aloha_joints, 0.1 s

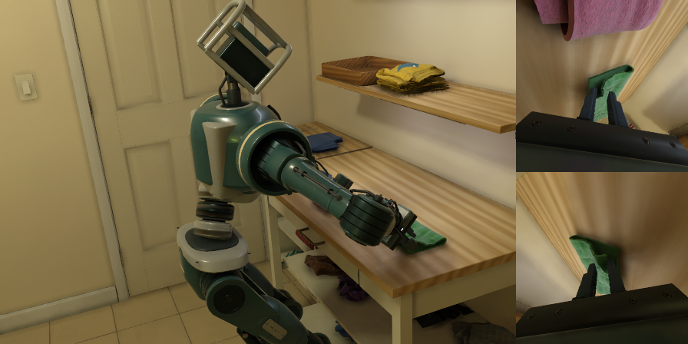R joints 48 79 -83 131 21 -33 -17, 412 -232 820, 65 36 -67, -71 -3 -70, 20. L joints 46 31 -85 127 5 -76 -4, 396 -3 822, 67 -35 -65, 70 1 71, 20. Torso joints 346. Base. Camera -376 -1358 1524, 30 89 -33, 93 -35 -9
[0.808, 0.537, -1.477, 2.221, 0.087, -1.325, -0.061, 0.18, 0.842, 1.381, -1.449, 2.290, 0.363, -0.570, -0.293, 0.18, 0.346, 0.000, 0.000, 0.000]

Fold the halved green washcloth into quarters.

[0.809, 0.537, -1.475, 2.222, 0.093, -1.327, -0.062, 0.18, 0.847, 1.380, -1.450, 2.292, 0.375, -0.578, -0.302, 0.18, 0.346, 0.000, 0.000, 0.000]
